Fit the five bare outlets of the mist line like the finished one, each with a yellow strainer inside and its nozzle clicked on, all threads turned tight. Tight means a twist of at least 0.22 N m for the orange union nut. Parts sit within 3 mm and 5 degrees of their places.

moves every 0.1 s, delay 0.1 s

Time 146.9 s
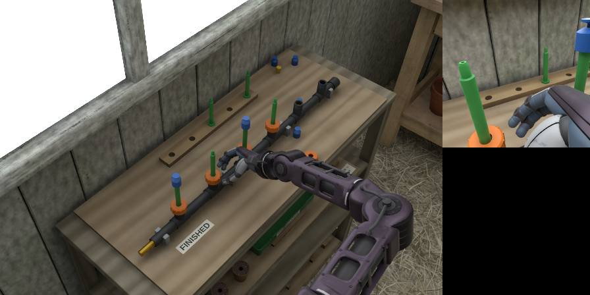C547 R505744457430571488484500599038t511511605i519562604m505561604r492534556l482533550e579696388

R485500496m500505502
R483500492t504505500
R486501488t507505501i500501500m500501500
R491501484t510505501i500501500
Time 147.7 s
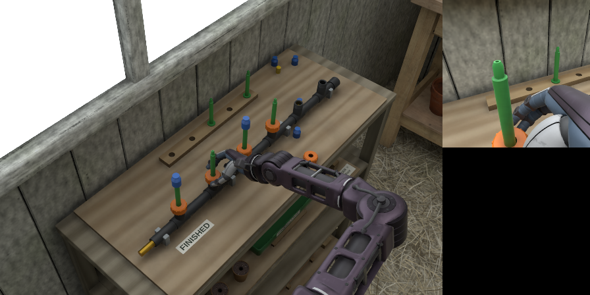C547 R501744452430571489484500599038t517514605i520565606m505565605r492534556l482533550e580696387

Rt501502500
Rt496500500i500495500m500495500
Rt495500500
Ri500494500m500495500
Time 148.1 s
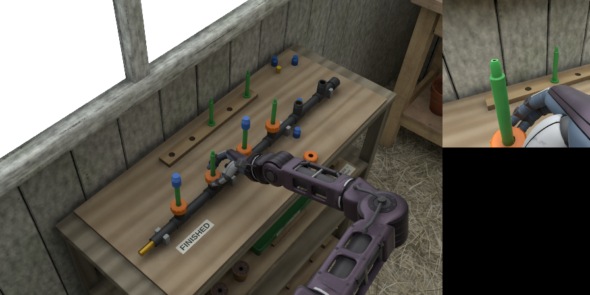C547 R501744452430571489484500599036t515514605i520562606m505562606r492534556l482533550e580696387

Ri500499500m500499500
Rt500513498i499495499m500495499r500500499l500500499
Rt502524493i499490497m500490496r500500497l500500498
Rt503532490i498485496m500486495
Rt503530490l501500498
Rt503530490i498484496m499485495r500500498l501500498
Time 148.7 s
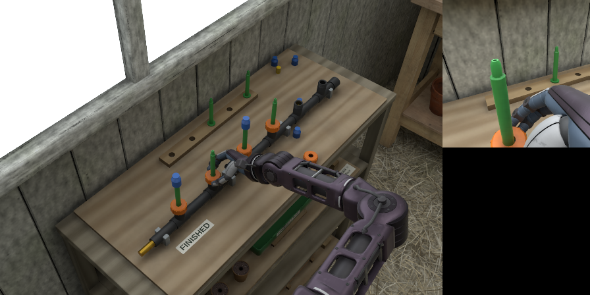C547 R501744452430571489484500599032t514516605i520560605m505561605r492534553l483533547e580696387

Rr500500498
Rr500500498l500500498
hold
R500499499500503500500r500500498l500500498
R500500498500507500500
R500500498500511500500
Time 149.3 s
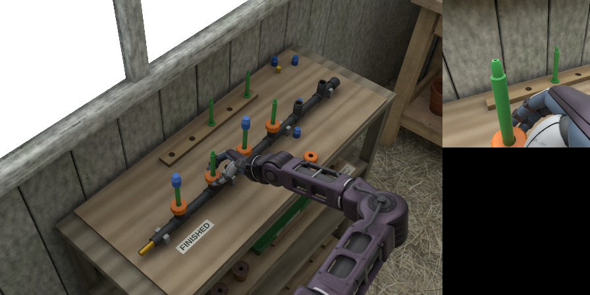C547 R501744452430571490486500599032t514516605i520560605m505561605r492534550l482533545e580696387

R500500497500513500500t505530489r500501498l500501499
R500500498500515500500
R500500498500516500500t506530490m499483494
R499500498500517500500
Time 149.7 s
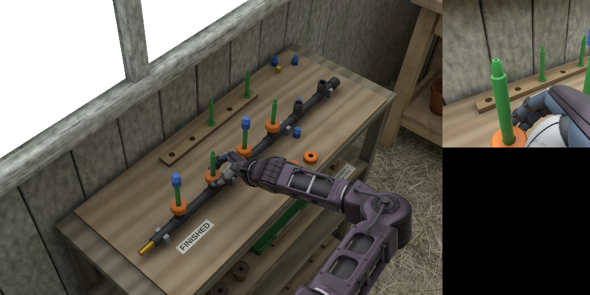C547 R501744452430571502503500600032t513517604i521561606m505561606r492534548l482534544e581696386

R499500498500518500500
R498500499500515501500i497483495r500501499l500501499
Rt508529491
hold
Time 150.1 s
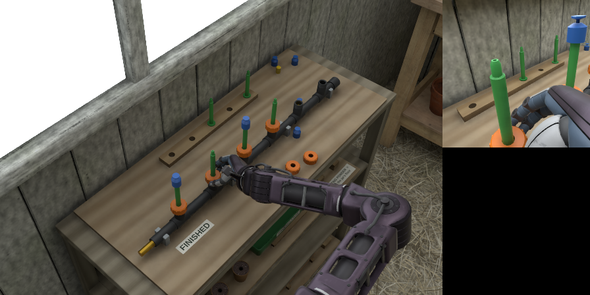C547 R501744452431571516523500597031t511517604i520561606m504561606r492535548l482535543e580696386

Rt510529490r499501499
hold
R499500500500502499500
R498500500500508499500
R498500499500514500500
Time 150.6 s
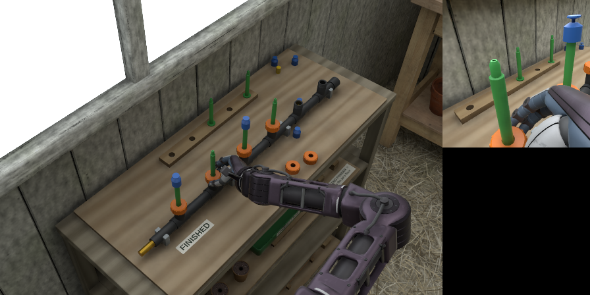C547 R501744452432571517524500597031t512517604i520561606m504560606r491536547l482535543e580696387

R497500499500518500500t510530490m500485494
R497500499500517500500
R497500500500512500500
Rt512530490i498482495
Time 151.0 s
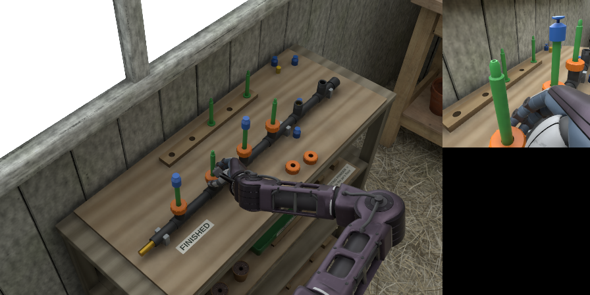C547 R501744451436571530543500590031t511517604i520561606m504560606r491536547l482535543e577697389

hold
R498500501500502500500t514530489
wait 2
Rt508516497i498491498m500492497
Rt499500500i499500500m500499500
Rt500498500i500502500m500502500
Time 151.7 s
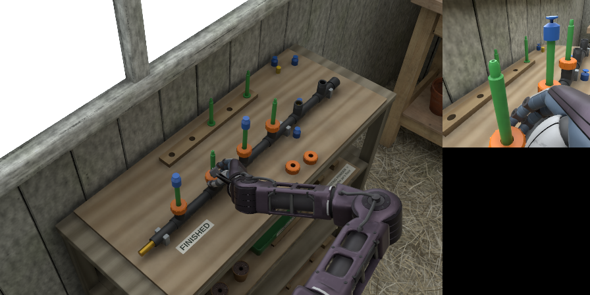C547 R501744451437571532545500589032t511516604i521561606m504561606r491536547l482535543e577697389

Rt501496500i500504500m500504500
hold
Rt501499500
hold
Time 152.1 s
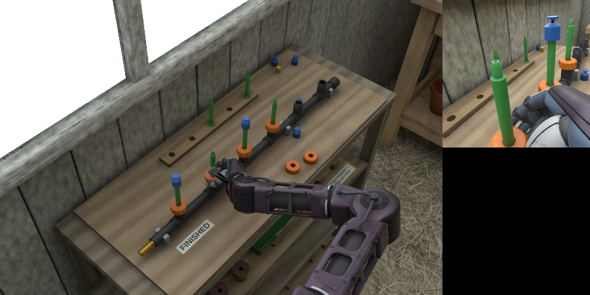C547 R501744452437571532546500589040t511512604i521565606m504564606r491536547l482535543e577697389

Rt500501500i500501500r500499502l500499502
R505497496
R515493491500499500500
R523490486499495498500r500500501
R523491482498489495500t501501500r500500502l500500501e527496476
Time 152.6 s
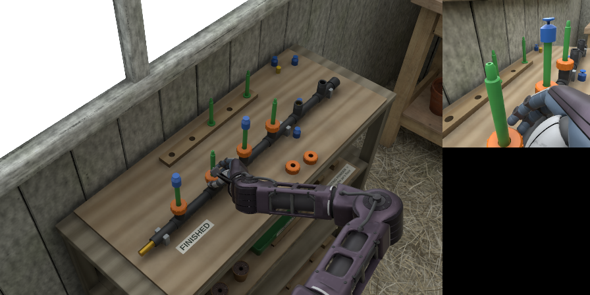C547 R504743450437571532545500589040t511513604i521566606m504565606r491535549l481534544e582696385

R518492480497484493500i499499499m501500499r500500503l500500502e525497477
R513494479497482492500r500500503l500500503e521496479
R505493478498482492500m501499500r500500503l501499504e515495484
R495494477498482492500
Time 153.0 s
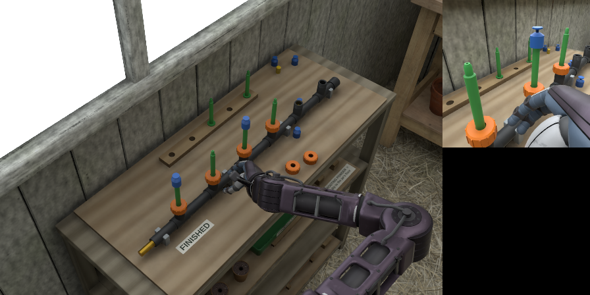C547 R512740442439578517526500597039t512514604i520564605m505565605r491535552l481534547e590694377

R487493479499482492500t501501500r500500502l501499502
R482492481499482492500
R482490483499483492500l500500501
R484488483500484492500r500499501
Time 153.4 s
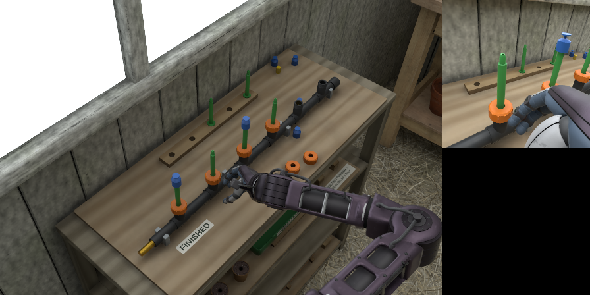C547 R507737434446584502502500600037t513514604i520564605m505564606r491535554l482533549e590693377

R489489486500488494500
R494494492
hold
hold
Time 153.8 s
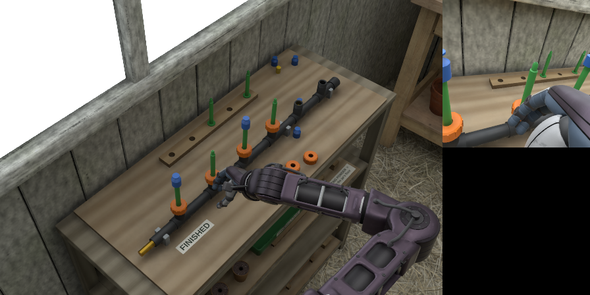C547 R504734429452587494489500599037t513514604i520564605m505564606r491534555l482533550e589693378

hold
R499499499
hold
B500497500
B500493500
B500488500
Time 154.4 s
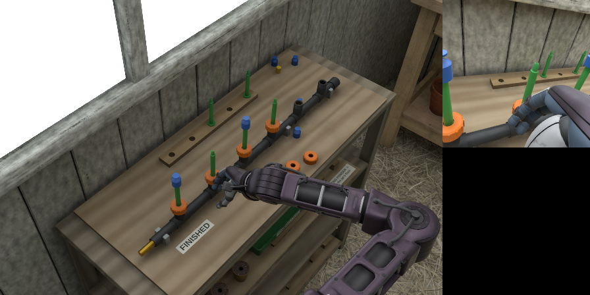C547 R504734429452587495489500599037t513514604i520564605m505564606r491534555l482533550e590693379

B500483500
B501478500
B501473500
B501469500
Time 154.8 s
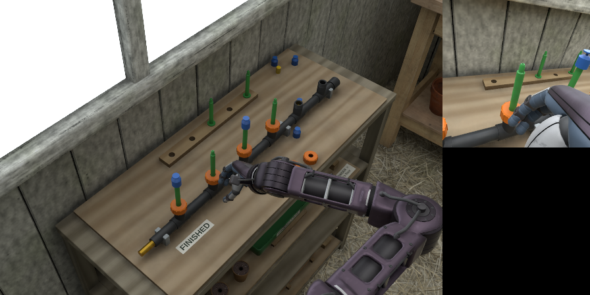C547 R509734435451587495489500599037t513514604i520564605m505564606r491534555l482533550e595693386

B500465500
B500461500
B501457500
B501453500
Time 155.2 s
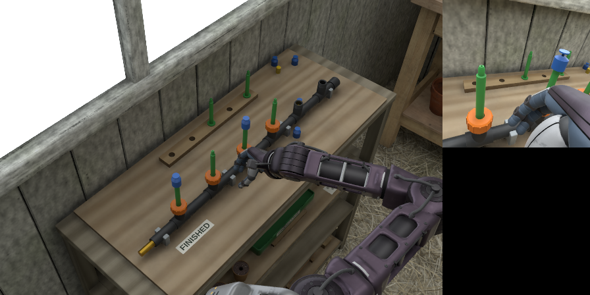C547 R520734447452587495489500599037t513514604i520564605m505564606r491534555l482533550e606693398

B501450500
B501447500
B501444500
B501442500
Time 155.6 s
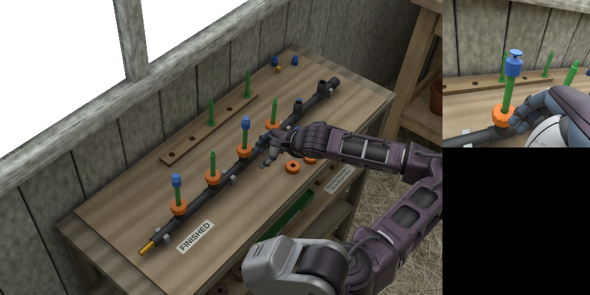C547 R534734463451587495489500599037t513514604i520564605m505564606r491534555l482533550e620693414

B501439500
B501439500
B501437500
B501437500
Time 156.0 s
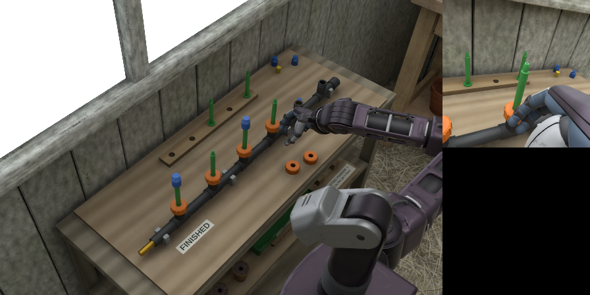C547 R550734482451587494489500599037t513514604i520564605m505564606r491534555l482533550e637693434

B501436500
B501436500
B501436500
B501437500
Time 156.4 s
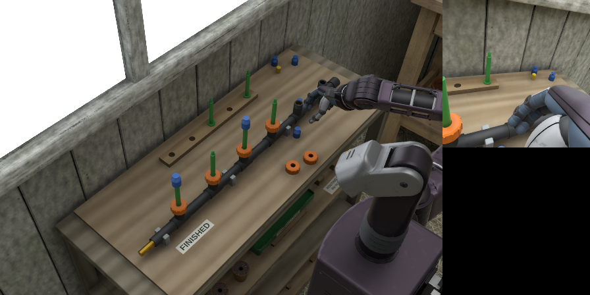C547 R568734503451587494489500599037t513514604i520564605m505564606r491534555l482533550e655693454

B501437500
B501440500
B501443500
B501445500
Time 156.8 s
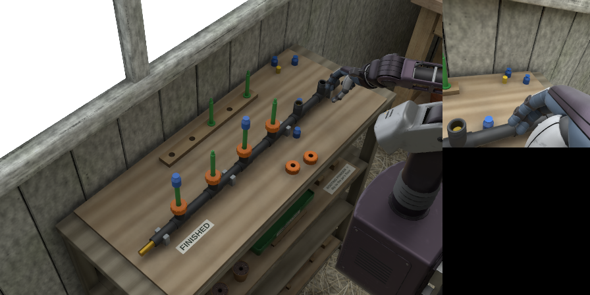C547 R585734523451587494489500599037t513514604i520564605m505564606r491534555l482533550e672693474

B501447500
B501450500
B501454500
B501457500
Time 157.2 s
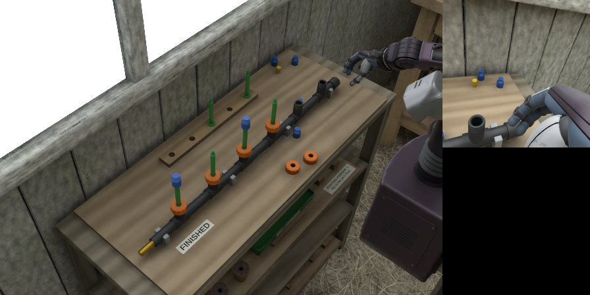C547 R599734539451587494489500599037t513514604i520564605m505564606r491534555l482533550e686693490

B501461500
B501464500
B501469500
R499500499 B500474500
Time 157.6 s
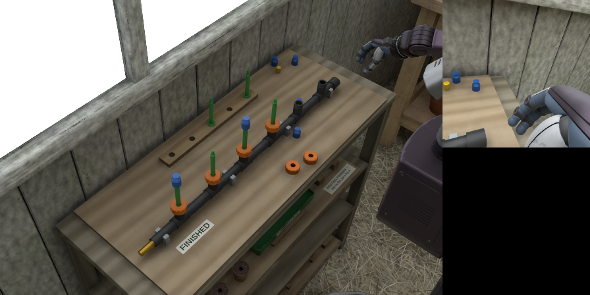C547 R610734551451587494489500599037t513514604i520564605m505564606r491534555l482533550e696693501

B500479500
B500484500
B501488500
B500493500
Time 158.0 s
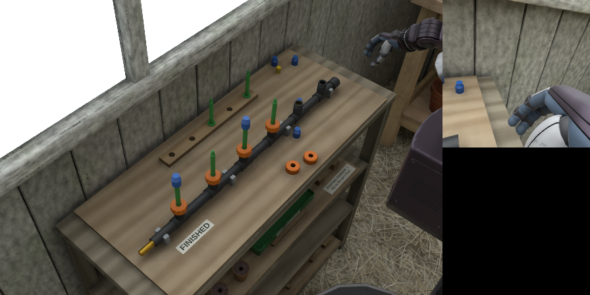C547 R615734557451587494489500599037t513514604i520564605m505564606r491534555l482533550e701693507

hold
hold
hold
hold
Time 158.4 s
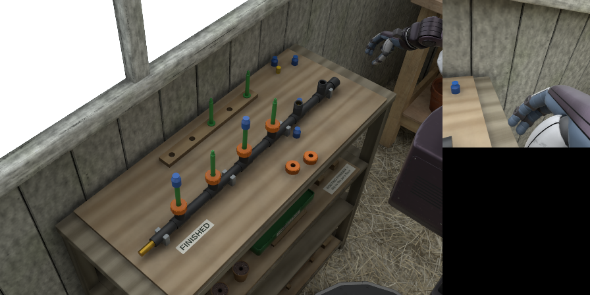C547 R616734558451587495489500599037t513514604i520564605m505564606r491534555l482533550e701693507

hold
R487499503500494497500
R474498506501488495500
R463500509502484493500
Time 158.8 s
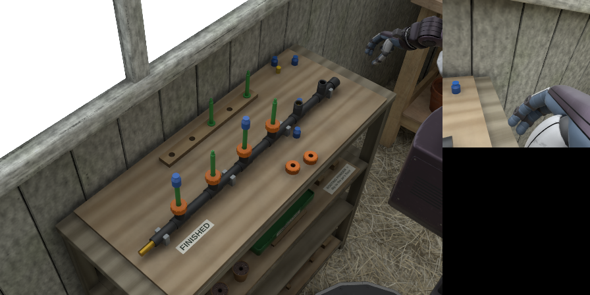C547 R614734559454588492485500599037t513514604i520564605m505564606r491534555l482533550e697693511

R462502510502484492500
R462504510503483492500
R462504509503483492500
R463506509504483493500
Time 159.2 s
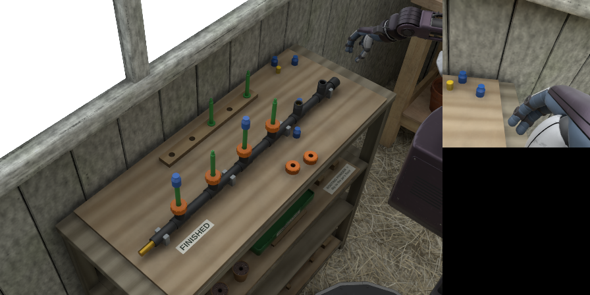C547 R600735563466593486463500593037t513514604i520564605m505564606r491534555l482533550e684695521

R462507509504482493500
R463508509505482493500
R463508508505483493500
R464508508505483494500
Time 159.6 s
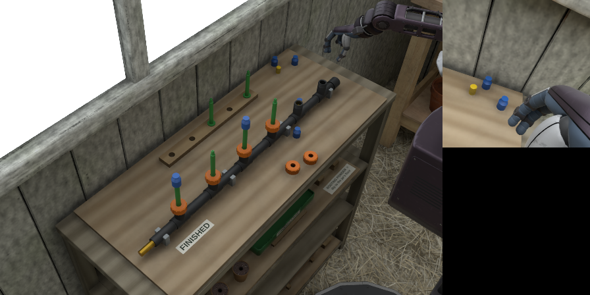C547 R585738567479596484442500581037t513514604i520564605m505564606r491534555l482533550e669698529

R464509508506483495500e461503511
R464510508506483495500e460502509
R464510508507483495500e459502507
R465511507507483495500
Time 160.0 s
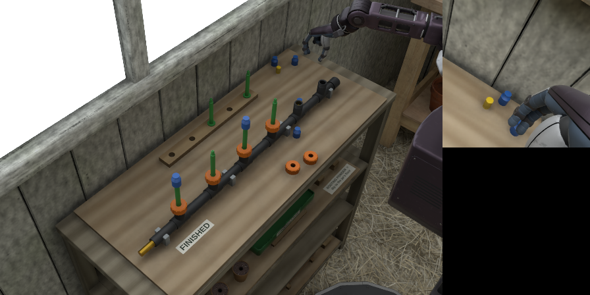C547 R572742570490599487424501566037t513514604i520564605m505564606r491534555l482533550e653699532

R465511507507483495500
R466512507507483496500
R467513507508483497500
R471514506507487498500
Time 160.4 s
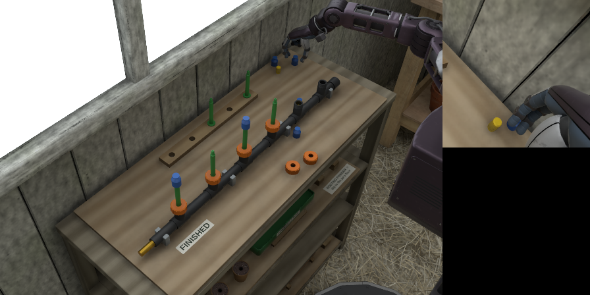C547 R558747574498600494411501546037t513514604i520564605m505564606r491534555l482533550e636702532

R476512505505491498500
R486508502
hold
hold
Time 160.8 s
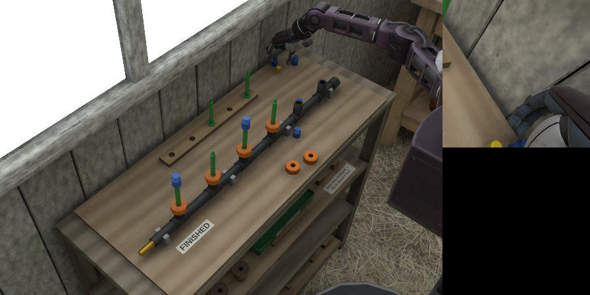C547 R550752576500600500407501536037t513514604i520564605m505564606r491534555l482533550e626704531

R501498499
hold
R500503499t500511500i500489500m500487499
R500510497
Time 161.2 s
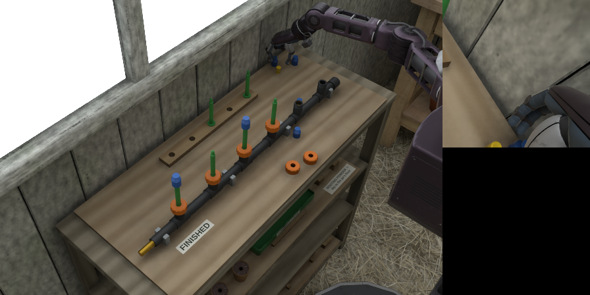C547 R550752576500600500407500536037t513515604i520564605m505564606r491534555l482533550e626704531

R501515497t500511500i500489500
R501515497501499501500t500503500i500495500m500495500
R501512498t500502500i500496500
Rt500502500
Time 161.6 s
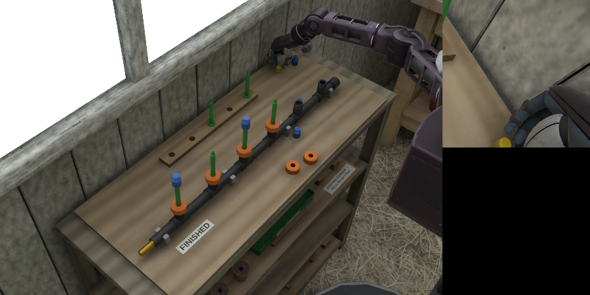C547 R550757575500600500407500536013t513525604i520552605m505551605r491534555l482533550e627707530

Rt500501500i499500500
Rt500504499i500498499m500498499
Rt500508498i499496499m500496498r500500498l501500498
Rt501511497i499494499m499494498
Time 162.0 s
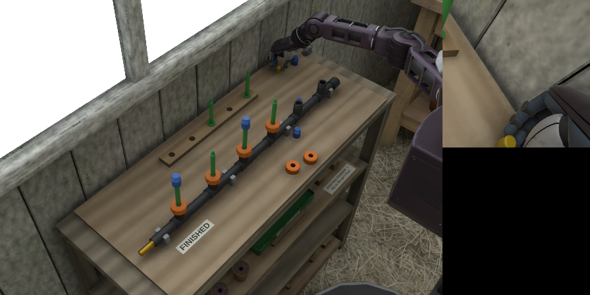C547 R550758575499600501407499536010t513527604i520551605m506549605r491534555l482533550e627707530

Ri499495499r500500497
Ri499494498m499494498l501500498
Rt501510497m500494498r500500498
Rr500500498l500500498
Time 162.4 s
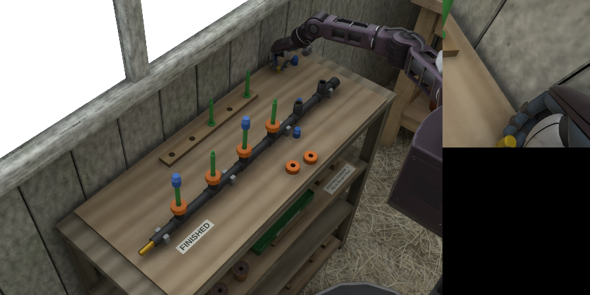C547 R550758576499600501407499536008t513528604i519549605m505548605r491534552l483533547e627707530

R500493498500499500500t501509497m500495498r500500498l500500498
R501482497500496500500t501508498i500495499m500496499r500500498
R505473493500492500500t500507498i500496499m500497499r500500498l500500498
R512472486500486499500t500506498i500497499r500501498l500501498
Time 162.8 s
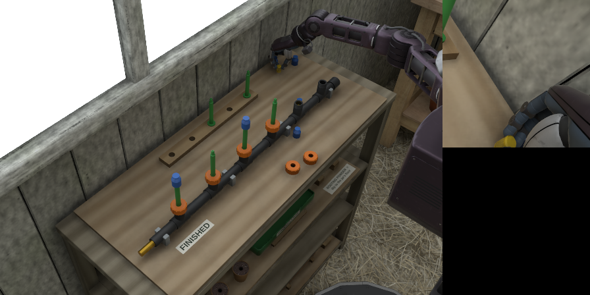C547 R551754575499600501405499533008t513528604i520549605m505548605r492534550l482533545e628705531

R517474479500483500500t500504499m500498499r500501499l500501499
R520478476500481500500t500503499i499498499r500502500l500501500e527490505
R521481475499481500500t500502499m500499499r500501502l500500502
R521483474499481499500t500502500i500499500r500500502
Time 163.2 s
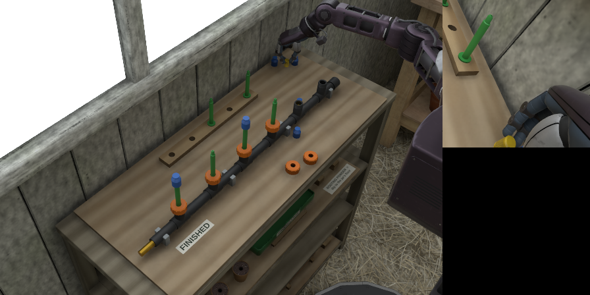C547 R557745568499600501401499511009t513527604i520549605m505548605r492535549l482534544e638701533

R521484472499481499500t501505499i500499500r500499502l501499502
R522485472500481500500t501509498i499497499m500497499
R523486472500481500500t501510497i499495498m500496498r500501499l500501499
R523487472499480500500t501507498i499496499m500496499r500501498l500501498
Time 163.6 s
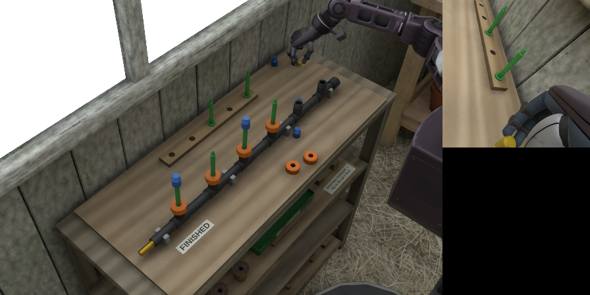C547 R566739558500600501401500485009t513528604i520549605m505548605r492534551l482533546e648700533

R523489472499480499500t500505499
R523490471499481499500t500504499i499497499m500497499
R522492473500483500500t500503499m500498499r500500501l500500501
R519495476499487500500t500503499i500498499
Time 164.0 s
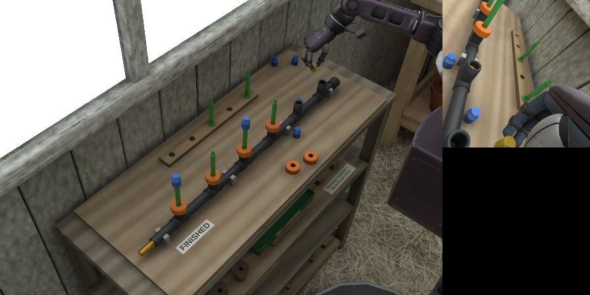C547 R575735548500600500408500461009t513527604i520549605m505548605r492535549l482534544e656700532

R514498482499492500500t500503500i500499500r500499502l500499502
Rt500502500m500499500r500499502
Rr500499502l501499502
R499500498500499499500r500500502
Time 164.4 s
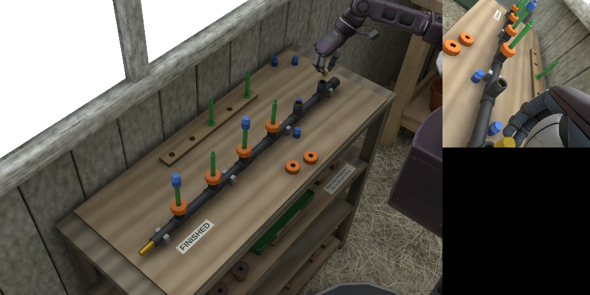C547 R579734542499600500412500452010t513526605i520549605m505548606r492534551l482533546e659700531

hold
Rl500500501
R500501499r500500501
R499508500t501502499l500500501e503499499
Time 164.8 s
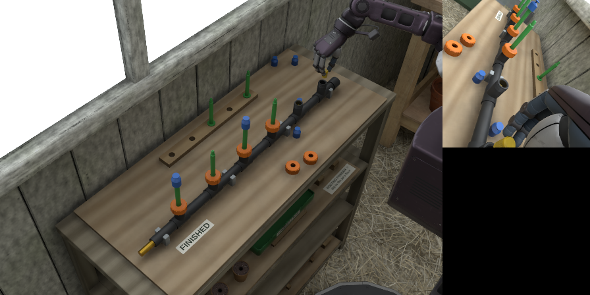C547 R579734542500600500413500451010t513526605i520549605m505548606r492534553l482533548e659700531

R498517500
R499520500
R499519499i500499500
R500512499t500502500
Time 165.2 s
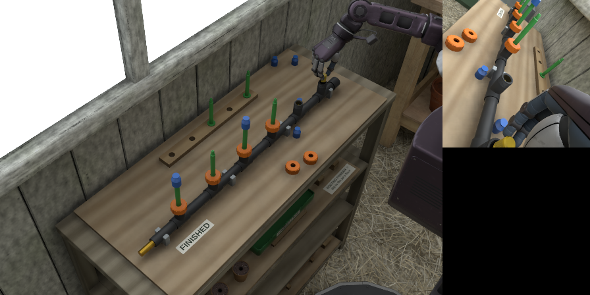C547 R579740542500600500413500451010t513526604i520549606m505548606r492534554l482533549e659701531

hold
hold
hold
Rt500501500
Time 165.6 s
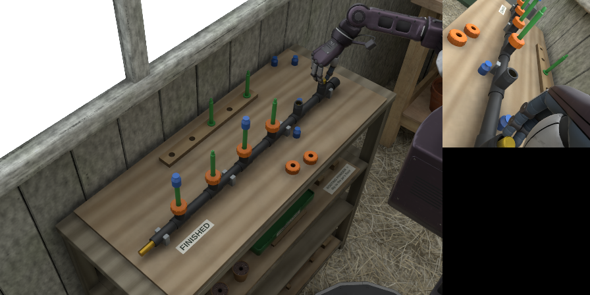C547 R579742542500600500413500451010t513526605i520549606m505548606r492534554l482533549e659702531

Ri500499500m500499500
Rt500499500i500501500m500501500
Rt500497500i500504500m500504500
Rt500495500i500506500m500506500
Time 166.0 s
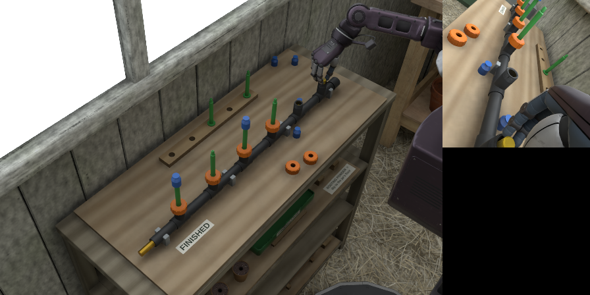C547 R579742542500600500413500451011t513525605i520550606m505548606r492534554l482533549e659702531

Rt500485499i500519499m500519499r500500501l500500501
Rt500487500
Ri500511500m500513500
Rt500497500r500500501
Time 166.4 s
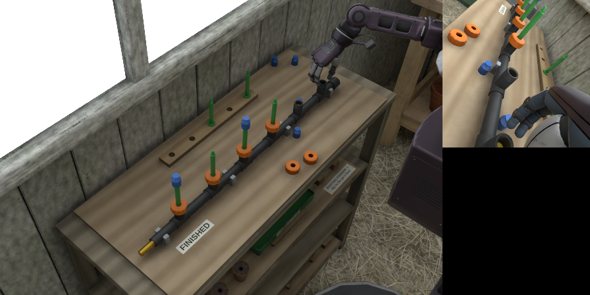C547 R579742542500600500413500451041t513512605i520567605m505565605r492534554l482533549e659702531

hold
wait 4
R499498498
R495490498
R488483497500498500500
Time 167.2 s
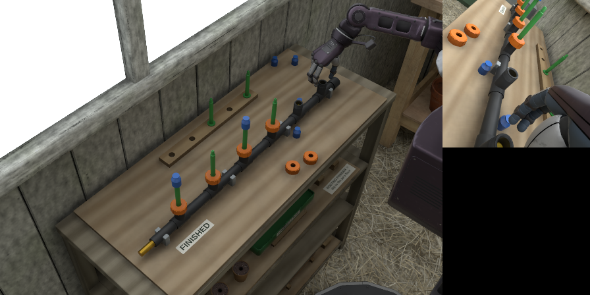C547 R579742542500600500413500451044t513511605i520568606m506568606r492534555l482533550e658701531

R474487494500494500500
R462498490500490500500
R462514487500488500500
R471525487500489500500
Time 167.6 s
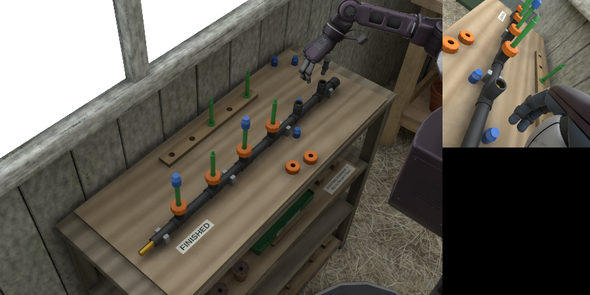C547 R568739540500600500417500444044t513511605i520568606m506568606r492534555l482533550e645702533

R486529488500493500500
R497525491
R502516494
hold
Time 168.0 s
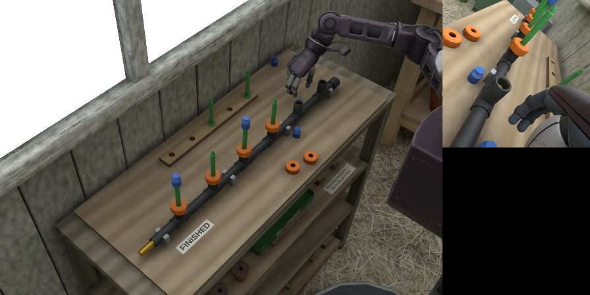C547 R563749536501600499422500437044t513511605i520568606m506568606r492534555l482533550e642707532

R500500498
hold
hold
R500507498501500501500t500506500i500494500m500495500
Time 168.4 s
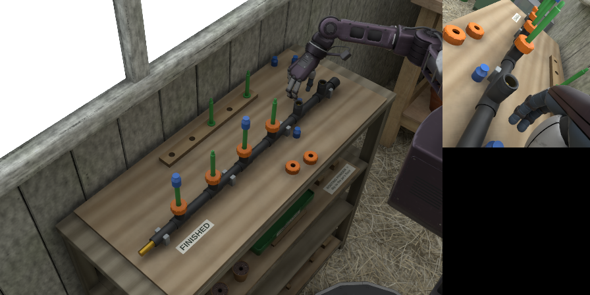C547 R563750536500600500422500437044t513511605i520568606m506568606r492534555l482533550e642707532

R500515497e501503500
R500519497m500495500
R499515498t499505500i500493500m500494500
R499510499t499505500i500493500m500494500
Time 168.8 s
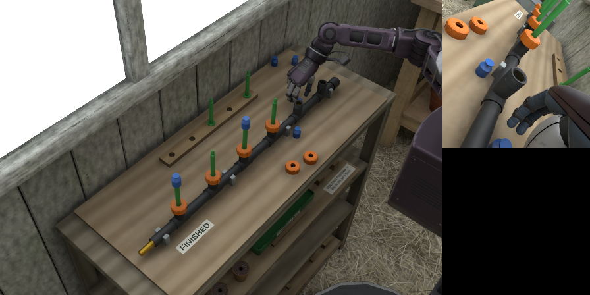C547 R563755535500600500422500437033t513516605i520562606m505563606r492534555l482533550e642709532

R500504499t500505500i500493500m500494500
Rt500505500i500493500m500494500
Rt500506500i500493500m500494500
Rt500505500i500493500m500494500
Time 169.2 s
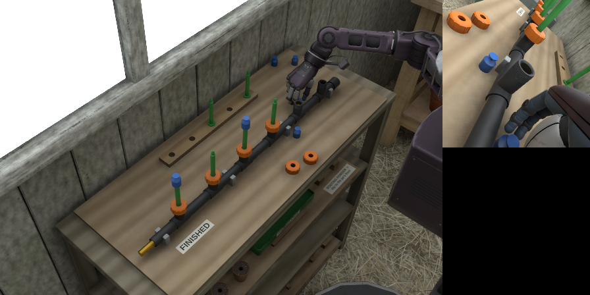C547 R563757535499600500422500437019t513522605i520553606m505555606r492534555l482533550e642709532

Rt500506500i500493500m500494500
Rt500501499i500497499m500494499
Rm500494500
Rt501508498i499495498m500497498
